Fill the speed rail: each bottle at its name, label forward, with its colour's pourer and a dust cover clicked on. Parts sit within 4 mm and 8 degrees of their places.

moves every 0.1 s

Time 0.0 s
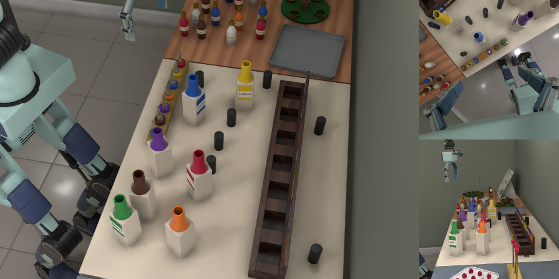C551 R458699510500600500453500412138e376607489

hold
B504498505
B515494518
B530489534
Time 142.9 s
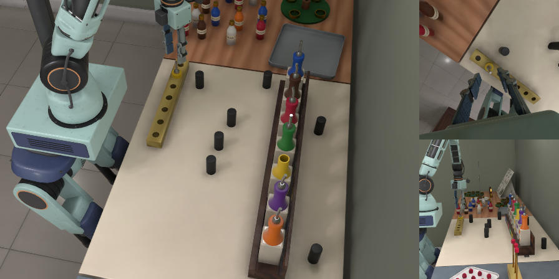C551 R473749540500600500566500424047e455617482

hold
hold
hold
R500504500
R500510500
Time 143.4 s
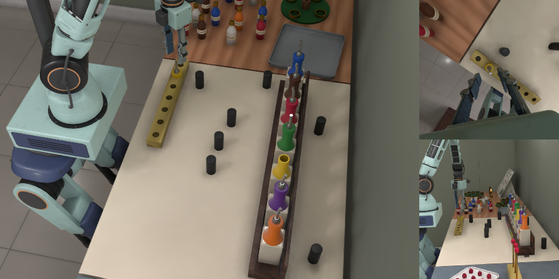C551 R473750540500600500566500425047e455617482

R500519500
R500526500
R500529500e518514513
R500527500e516514513
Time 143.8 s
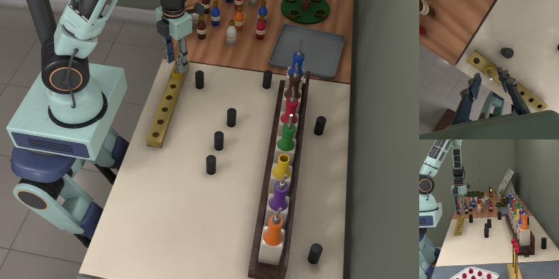C551 R473760541500600500566500425047e462622487

R500521500e511510511
R499514500500500500460e506506508
R500507500500500499460e503503505
R500503500500500499460e501501502
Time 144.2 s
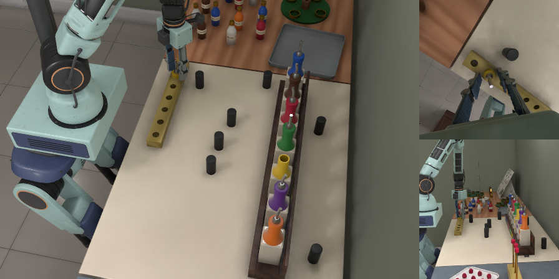C551 R473767540500600500566500425041e465625490

R500501500500500500460e500500501
hold
hold
hold
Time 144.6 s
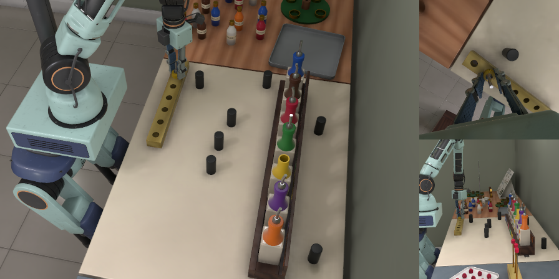C551 R473767540500600500566500425029e465625491

hold
R500495500
R500488500
R501478499
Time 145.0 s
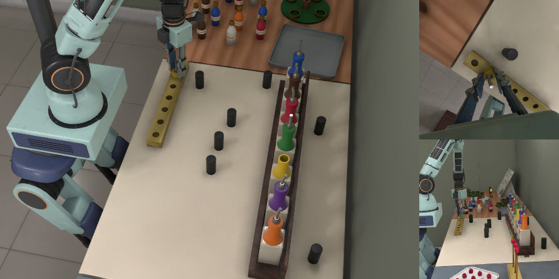C551 R473765541500600500566500425029e464624489

R503472496
R509473486
R516475475
R522477465500501500500
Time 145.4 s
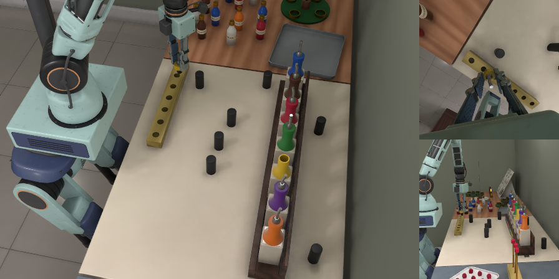C551 R477753535500600500566500425029e457618479

R525479459500501500500
R527481457500501500500
R527483457500502500500
R528483456499502500500
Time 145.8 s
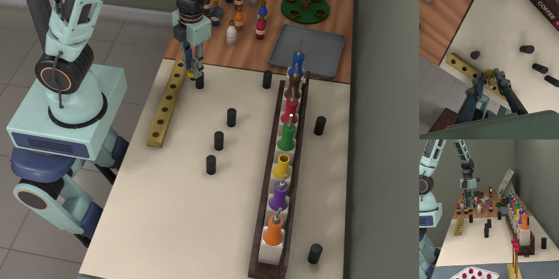C551 R488745517500600501564501423029e448613467

R528484455
R528484456499502500500e490498483
R528485456
R527485456499502500500
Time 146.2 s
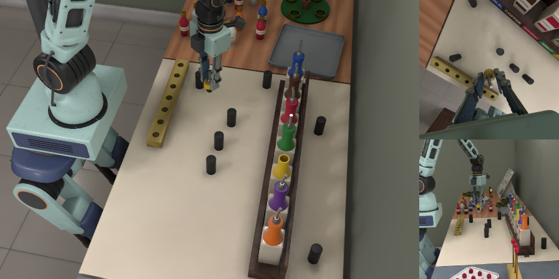C551 R500738497500600501562501422029e443612460

R528484456
R528484456499502499500
R528485456
R528485456500502500500
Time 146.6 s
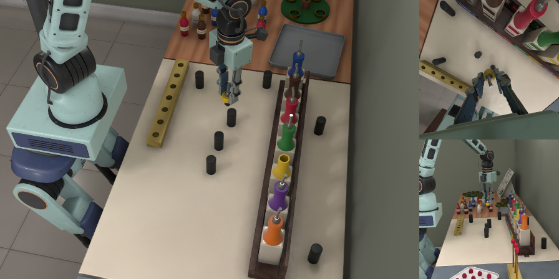C551 R512731478500600500560500420029e442613454

R527485457500502500500
R527485456499502499500
R528484456499502499500
R528485456499502500500
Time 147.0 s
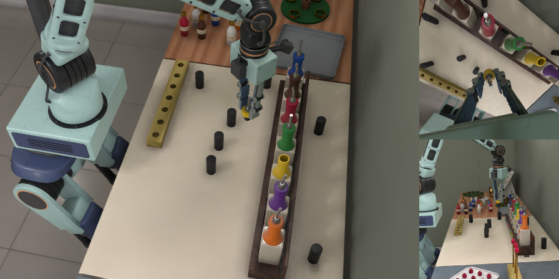C551 R524724459500600500558500418029e446616447

R528486456500502500500
R528487455e515514477
R527490455499501499500e516516477
R525495460499501499500
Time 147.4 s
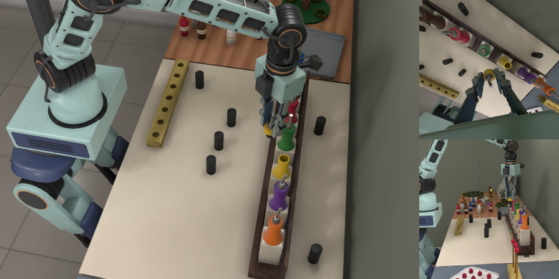C551 R536718439500600501556501417029e452622437

R522499466
R515505478
R507508489
R503506496
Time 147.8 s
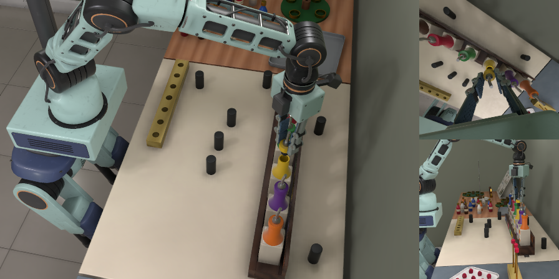C551 R542720429500600500555500417029e458627432

hold
hold
hold
hold
R499502501
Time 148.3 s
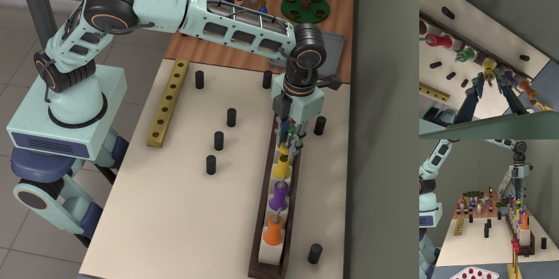C551 R543720428500600500555500417029e458627432

R499505502
R499509501
R500513500
R500516500
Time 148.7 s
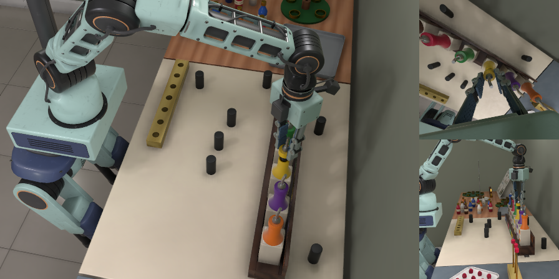C551 R542725429500600500555500417029e458628431

R500517500
R500516500
R500515500
R500513500
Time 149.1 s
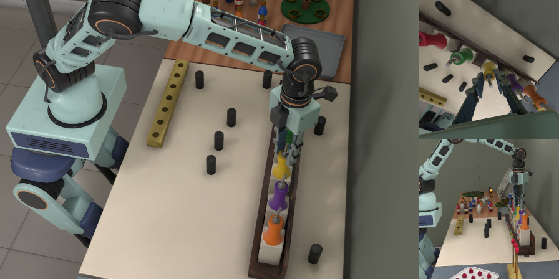C551 R542729429501600500555499417029e460629431

R500514500
R500515500
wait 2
R500509500
R500504500
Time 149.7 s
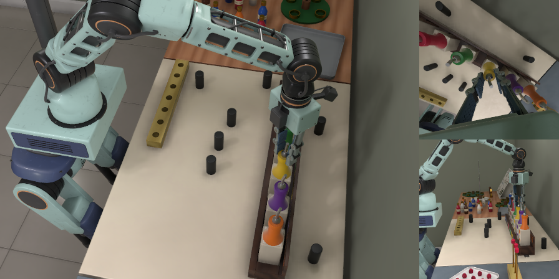C551 R542729429500600500555500417029e460629431

R500500500
R500497500
hold
hold
